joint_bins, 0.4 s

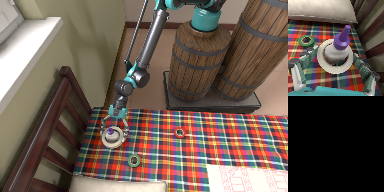R joints -45 70 147 27 46 144, 789 666 76, 26 73 -64, 94 -33 0, 107. Camera 623 991 851, 0 -60 -80, -100 2 -2

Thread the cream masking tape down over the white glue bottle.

128 146 135 128 128 128 211
